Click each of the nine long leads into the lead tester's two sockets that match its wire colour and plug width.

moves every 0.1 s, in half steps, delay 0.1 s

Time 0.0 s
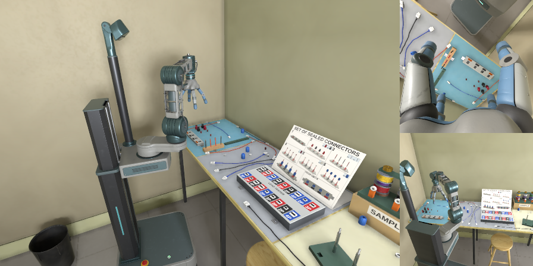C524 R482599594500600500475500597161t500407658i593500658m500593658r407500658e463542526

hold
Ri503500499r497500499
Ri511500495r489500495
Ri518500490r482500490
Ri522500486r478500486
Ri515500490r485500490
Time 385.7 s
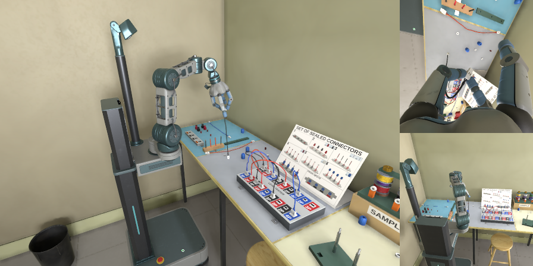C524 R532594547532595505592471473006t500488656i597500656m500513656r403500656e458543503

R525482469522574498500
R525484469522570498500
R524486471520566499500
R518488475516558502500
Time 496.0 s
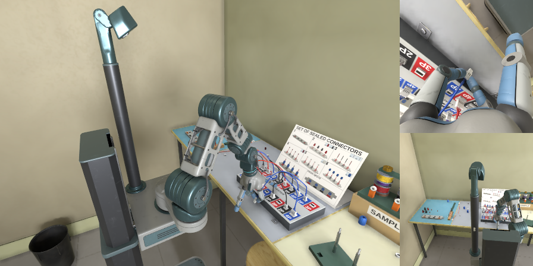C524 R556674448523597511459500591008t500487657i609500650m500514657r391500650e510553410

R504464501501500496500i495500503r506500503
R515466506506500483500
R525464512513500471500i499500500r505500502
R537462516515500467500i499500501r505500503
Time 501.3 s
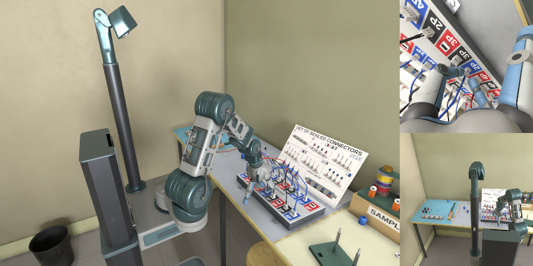C524 R567661453532593516452501588015t500483658i624500638m500517657r372500634e509550407

R446440478483500532500r500500501
R427436468486500527500r501500501
R411438460492500516500r502500502
R405444457498500506500r503500503
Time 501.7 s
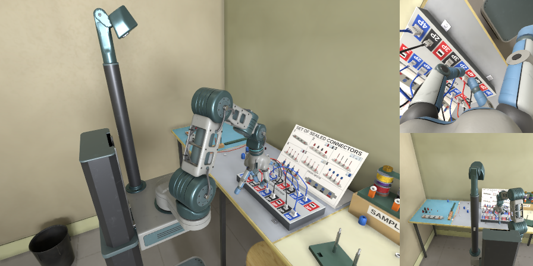C524 R554649447512599506452500588015t500483658i624500638m500517657r372500634e501545399

R414438461500500500500r503500503
R430430469501500498500e421490432
R454430480
R471438487500500500500r501500501
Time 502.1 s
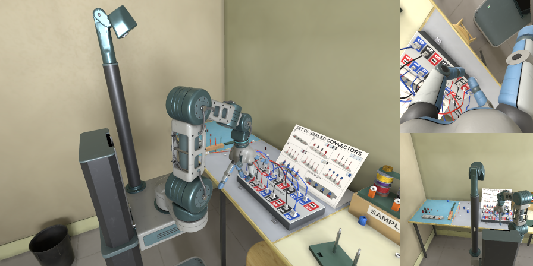C524 R538635440513599507452500588015t500483658i624500638m500517657r375500637e485542385

R489462494
R496486499
hold
hold
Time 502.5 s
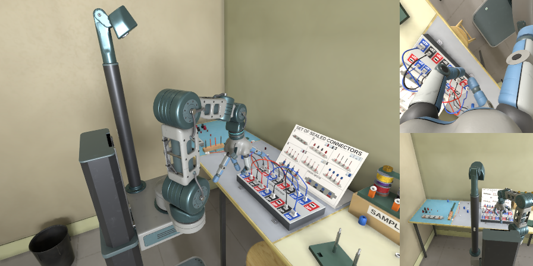C524 R535628439513599507452500588015t500483658i624500638m500517657r376500638e483542382

hold
R494502515500502500500t500503499m500496499
R487502534499506502500t500509496i498500502m500487494r503500503
R479504554499510504500t500504499i499500500m500495498r501500501
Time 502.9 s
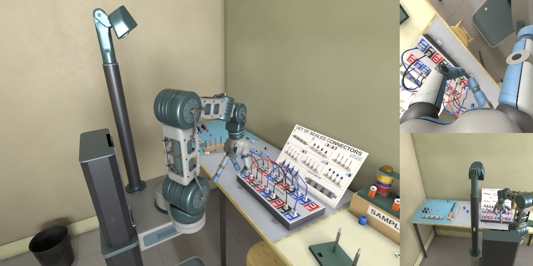C524 R534629441512599506453500588011t500485657i624500638m500515657r376500638e485542384

R472506568499514504500t500508496i497500502m500487493r503500503
R465508587499516504500t500499501i501500499m500501501r499500499e554502550
R458508604499520504500t500504498i497500502m500493497r502500501e557502569
R457508614498522506500t500496503i502500498m500507504r498500498
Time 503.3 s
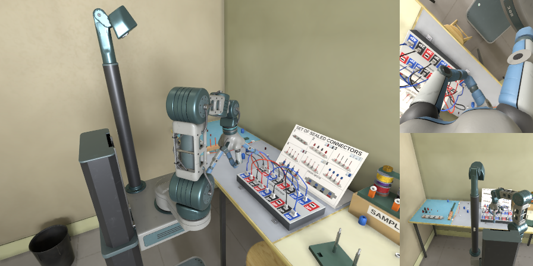C524 R528630457510599504463500593000t500490655i622500640m500507654r378500640e495542395

R451508616498522506500m500507504
R449508618500522506500t500496502
R453510619500524506500
R453510617502524507500
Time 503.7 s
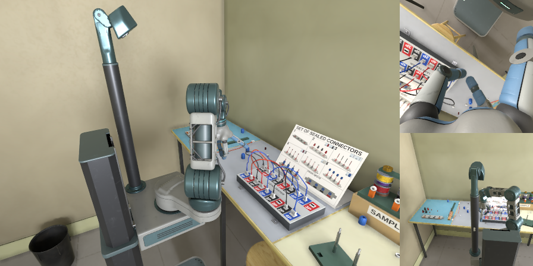C524 R518631482506600500479501598008t500486657i623500638m500513657r377500639e502545417

R453510617502522507500
R457510618502522505500
R463514621502522505500
R471522622502522505500
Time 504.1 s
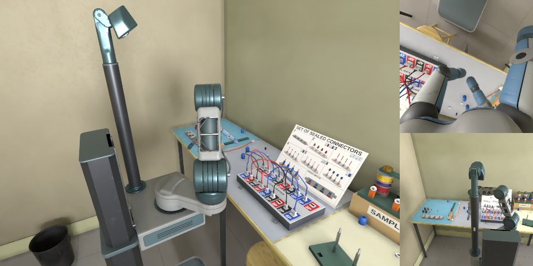C524 R508634507502600499496501600009t500486657i624500638m500514658r376500638e505552441

R486530621505520504500
R499538620506520500500
R508542619509518499500
R512544620509518499500
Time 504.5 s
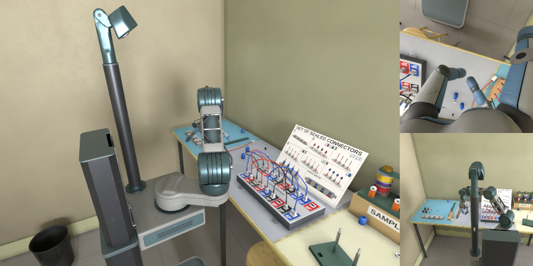C524 R505640532501600501511499599009t500486657i624500638m500514658r376500638e506562464

R515546619507518498500
R515550617507518498500
R516556611507516498500
R516566594506512500500
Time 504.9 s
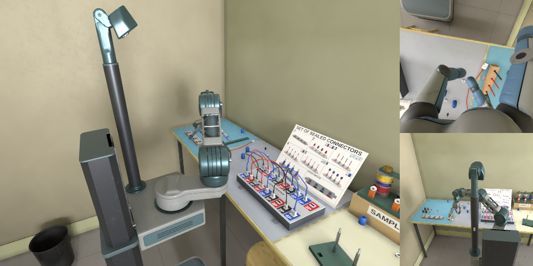C524 R508651557501600504524496597009t500486657i624500638m500514658r376500638e506574486

R517574575504508500500e501566565
R514570552
R512560535503502499500
R510544523503502499500
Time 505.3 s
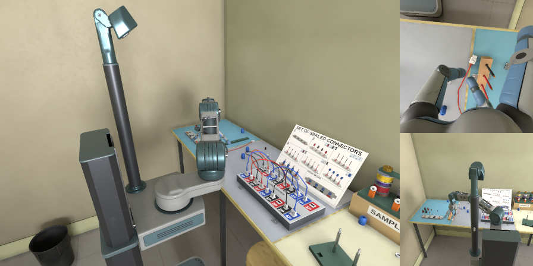C524 R510665572502600505529494596009t500486657i624500638m500514658r376500638e506586498

R508530514
R504514506
hold
hold
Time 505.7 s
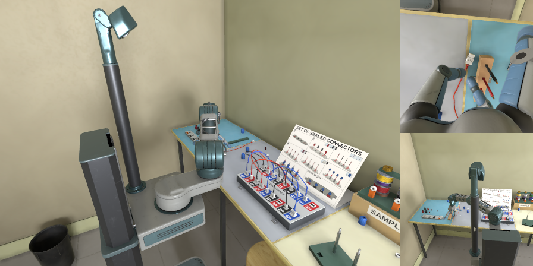C524 R511671574502600506529494595009t500486657i624500638m500514658r376500638e506589500

hold
hold
R498510499505506498500
R497520497510510497500
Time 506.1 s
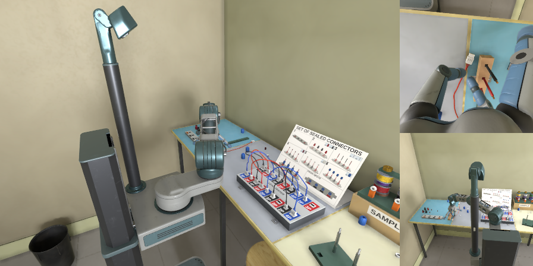C524 R511671574503600508531492595009t500486657i624500638m500514658r376500638e506589500

R497526497507508498500
R501526498
R500524500
R498518499
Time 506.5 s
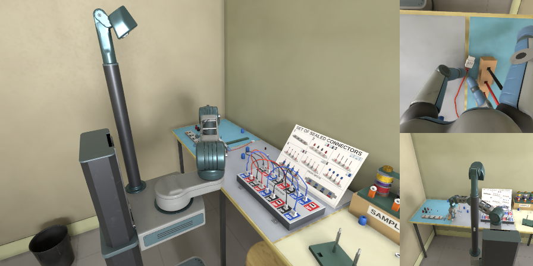C524 R511677574504599510534489593009t500486657i624500638m500514658r376500638e505590499

R494508493
R489504489500498500500
R484500485500496500500
R481498482497494501500
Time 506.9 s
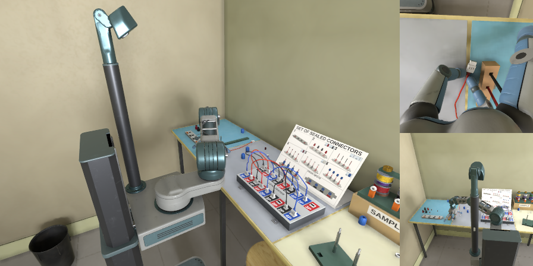C524 R509678572504599511533489594009t500486657i624500638m500514658r376500638e505590497

R476500478497492501500
R473502475497488501500e493496485
R468500473496484500500e489496483
R464500471496478500500
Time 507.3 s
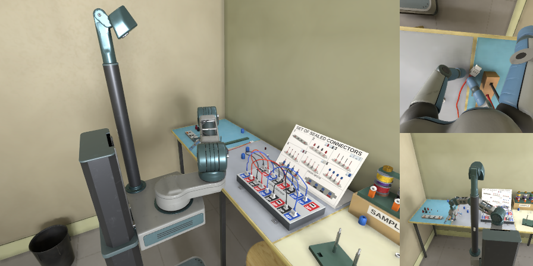C524 R503678567502600509525491596010t500486657i624500638m500515658r376500638e503588494

R461502472493468502500m500499499
R462502475493456502500m500498499
R464502478493448502500
R463502479492446499500m500498499
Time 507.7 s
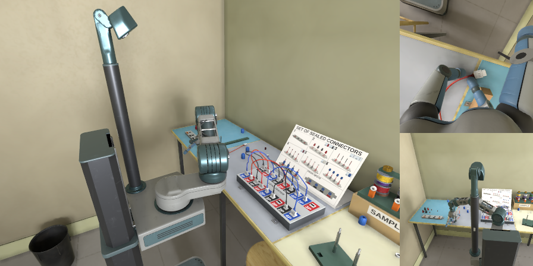C524 R495678562500600505495495600010t500486657i624500638m500515658r376500638e501586492

R464500482494454500500
R467500485496464499500m500498499
R475500486496474499500
R476500489498480499500m500499500
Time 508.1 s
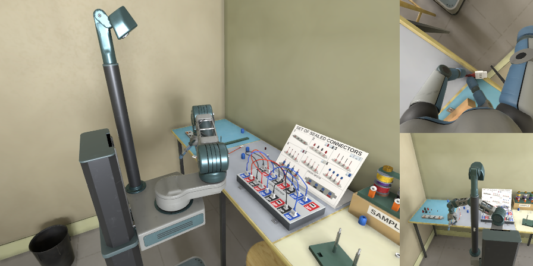C524 R488678558500600501467499594009t500486657i624500638m500513657r376500638e497585492

R481500493498486499500m500501500
R487500495498490499500t500494500m500507501
R491498496t500493500m500508500e496506499
R494496498500498500500t500494500m500507500
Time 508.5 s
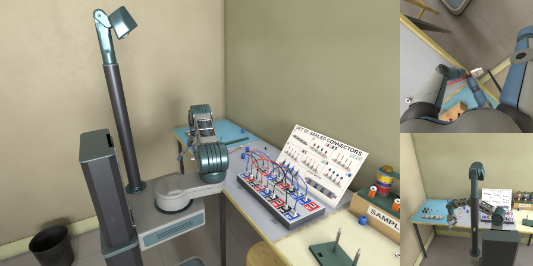C524 R485678557500600500460500591018t500481657i624500638m500518657r376500638e495585492

hold
R500500500
hold
hold
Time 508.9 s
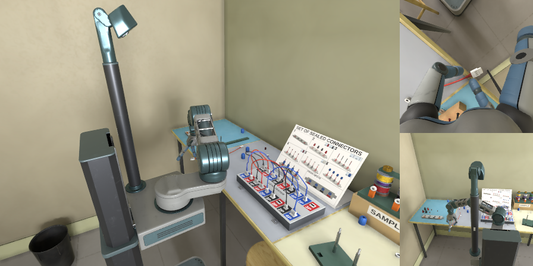C524 R485678557500600500459500591024t500479657i624500638m500522657r376500638e495585491

hold
hold
hold
R496496500502506501500t500499500
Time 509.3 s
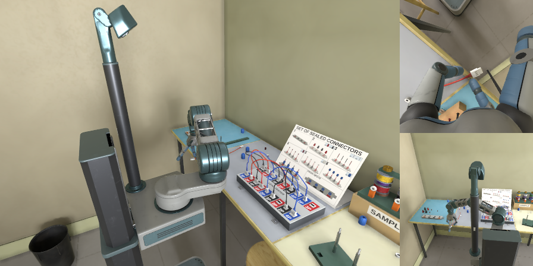C524 R485678557500600500459500591024t500479657i624500638m500522657r376500638e495585491

R489494500506514502500
R482496502510522502500
R480504503511528500500
R484512503509522499500
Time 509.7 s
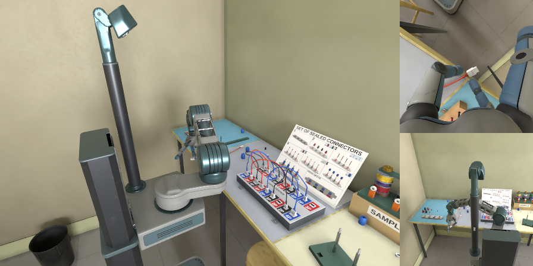C524 R481678558500600506473494596025t500478657i624500638m500522657r376500638e494584489

R490516503504512500500
R499514502
R500510500
R500506500
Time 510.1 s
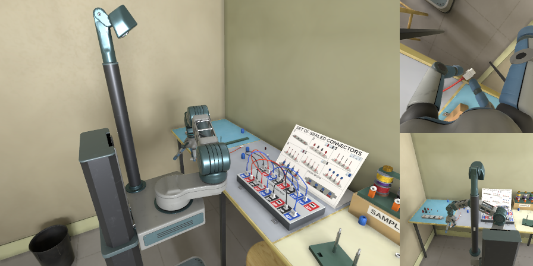C524 R480681558501600508479492597025t500478657i624500638m500522657r376500638e493585489

hold
hold
Rt500505500m500496500
hold
Rt500505500m500496500
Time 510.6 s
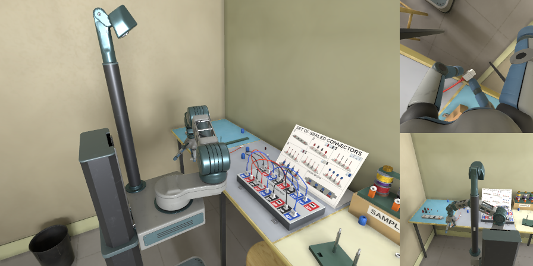C524 R480681558501600508479492597019t500481658i624500638m500519657r376500638e493585489

Rt500505500m500496500
Rt500505500m500496500
Rt500501499m500498499
Rt500503497i498500502m500493496r502500502
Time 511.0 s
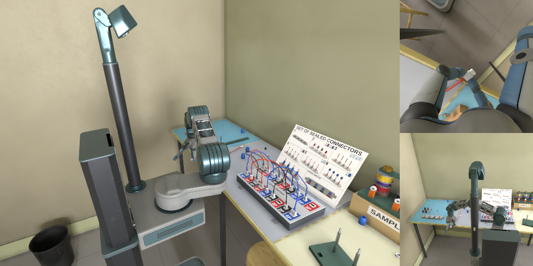C524 R480681558501600508479492597014t500484658i624500638m500518658r376500638e493585489

Rt500506496i495500504m500489494r507500506
Rt500508496i493500506m500488494
Ri493500505r507500505
Ri493500505r507500505
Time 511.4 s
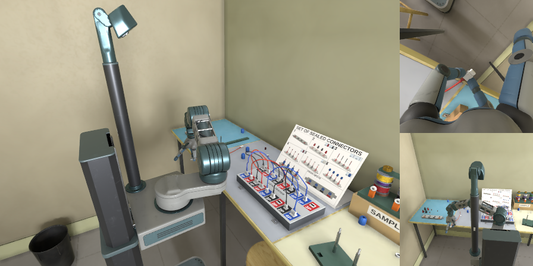C524 R480681558501600508479492597012t500485657i617500643m500516657r383500644e493585489

Ri493500505r507500505
Ri493500505r507500505
Ri493500505r507500505
R501498498498492495500i493500504r507500504
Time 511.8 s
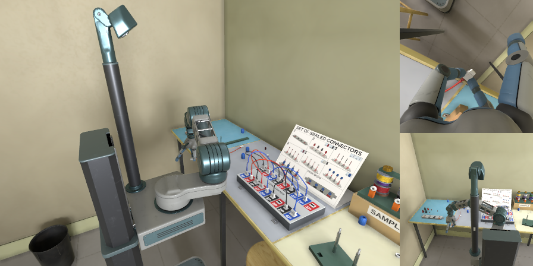C524 R480681558501600508479492597012t500485657i609500649m500516657r391500650e493585489

R499498497491478484500i493500504r507500504
R499498497490476481500i493500504r506500503
R498498499i494500503r506500503
Ri495500503r505500503
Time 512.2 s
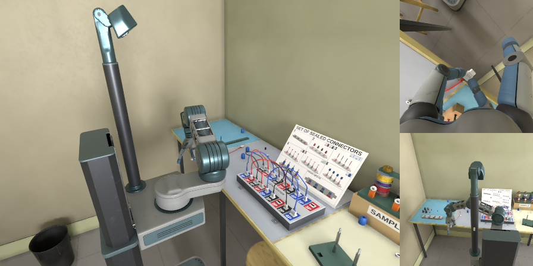C524 R480681558509600504466499594012t500485657i601500654m500516657r399500654e489585492

R501498498498500499500
hold
R500500500500500500500
hold
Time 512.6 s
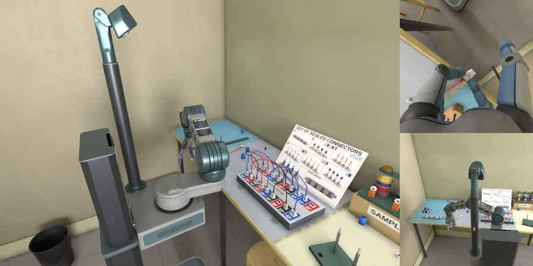C524 R480680558509600503466500594012t500485657i598500655m500516657r402500656e488585492

hold
R502508501501498496500t500506497i499500500m500490495r499500499
R504514501503494493500t500504498m500492496
R502516501504492489500t500503499i501500500m500494497
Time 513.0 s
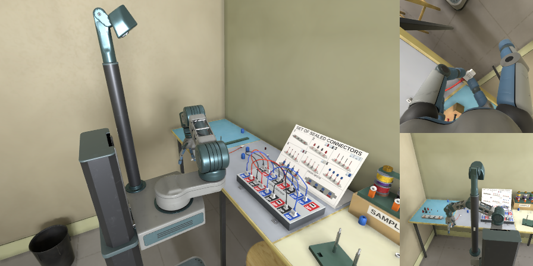C524 R481682558512599505464500593013t500485657i598500656m500516657r402500656e488586492

R502518501505492487500i504500498m500495498r497500498
R502520501505494487500t500503499i506500497m500496498r495500497
R502520501505496487500i507500496r494500497
R502518501507498488500i507500496r493500496
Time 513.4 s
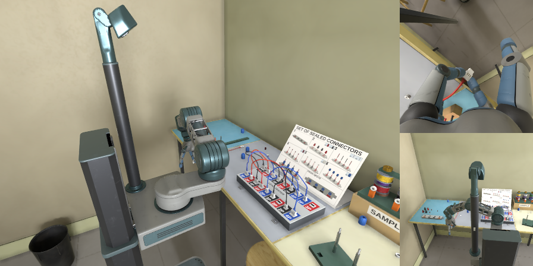C524 R481686558520598508460500592013t500484657i603500653m500516657r397500653e483587492

R500516500506498489500t500503499i506500496m500497499r494500497
R500508500503500493500i505500497r495500497
Ri504500498r496500497
Ri504500498r497500498
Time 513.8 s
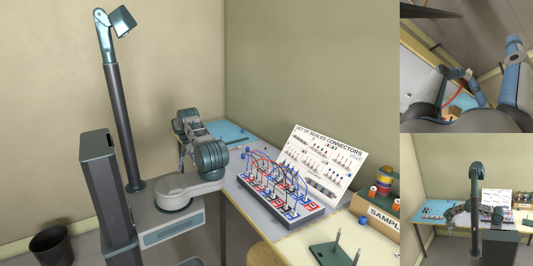C524 R481688558526596511459500591014t500484657i610500649m500517657r391500649e480588492

Rr497500498
Ri502500499
R499498497t500508496i501500499m500488494r498500499
R497494497499500502500t500515492m500477487r501500501
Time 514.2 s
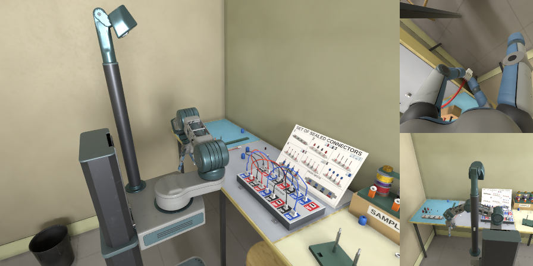C524 R481687558526596511459500591013t500485657i613500648m500517657r388500647e480588492

R495482496497500507500t500522486i499500501m500467477r505500503
R494464498494500515500i494500504r507500504e526482488
R500440500492500521500i493500505r507500504e537478488
R507422503489500524500i496500503r507500504
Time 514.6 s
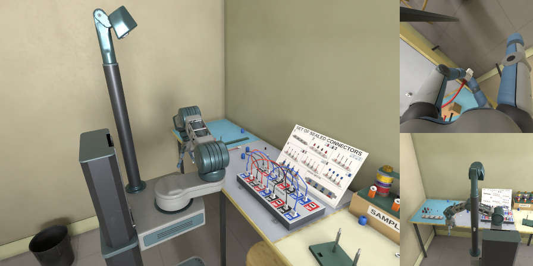C524 R480680558517598508460500591010t500486656i609500650m500516657r394500651e485585490

R511402504488500525500i497500502r507500504
R514388503489500524500i499500500r507500503
R515374501492500516500i501500499r505500502
R513368499i499500500
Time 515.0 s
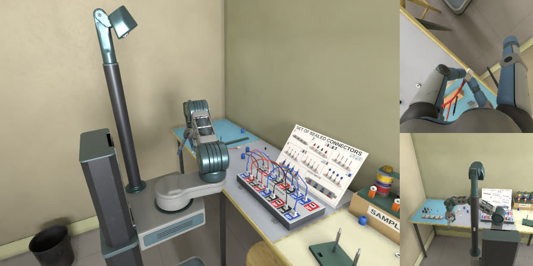C524 R482658558502600501460500591010t500486656i606500652m500516657r402500655e494576488

R511368498499502504500i496500502r501500501e515458484
R511368498499504502500e509464488
R513368501500512500500i495500503
R509366504504520500500
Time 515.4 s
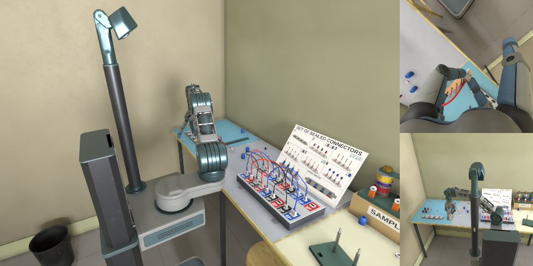C524 R485630558500600501463499593010t500486656i603500654m500516657r402500656e496567486

R504368501513534501500i496500502
R501372496523548500500i498500501
R503392475525562501500
R509424443519574505500
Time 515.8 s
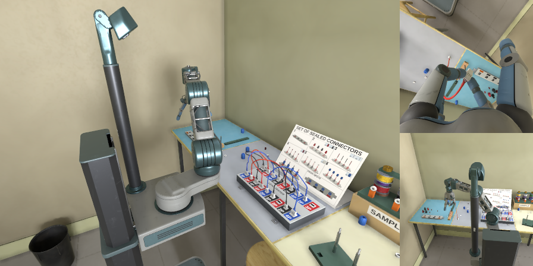C524 R486604557501599515495485599010t500487656i599500655m500516657r402500656e492552477

R519456415512580509500
R527480395505582510500
R531494385504580512500
R537500379507578511500e537494375
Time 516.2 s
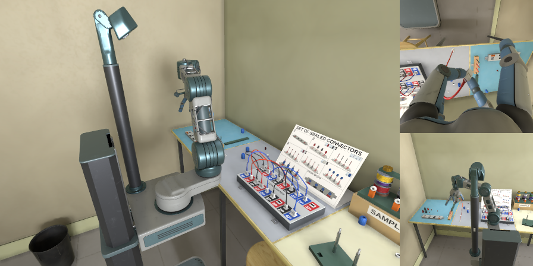C524 R490598537504598520552480583010t500487656i599500655m500516657r402500656e497546456

R548498373511572511500e528494359
R552498374517566506500
R557498383518558503500
R566498388519552501500e525482360
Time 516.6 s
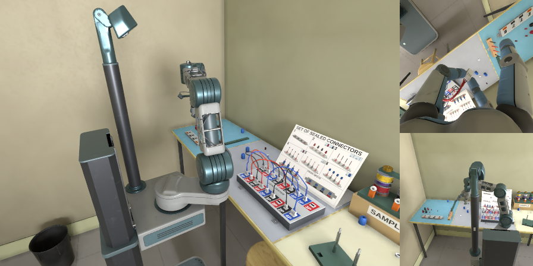C524 R502597511512595528585476546010t500487656i599500655m500516657r402500656e502543425

R572498390520548497500e530490370
R575498394523546491500
R575498394519544488500
R575498394516544487500
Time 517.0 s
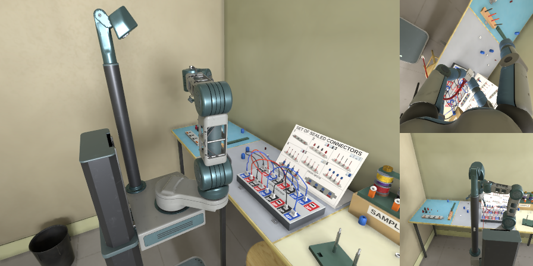C524 R517596488527589537594467510010t500487656i599500655m500516657r402500656e507543397

R576498396510546491500e519510434
R575496398501548496500e510508452
R576496401497546501500
R575496398496546499500
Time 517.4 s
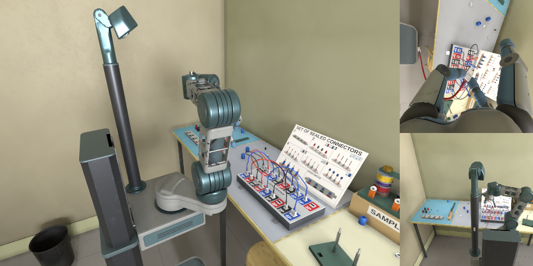C524 R534596466541586530591465478010t500487656i599500655m500516657r402500656e508545383

R578496397497546501500
R579496399495546509500
R581494400494546517500
R581494400494546521500
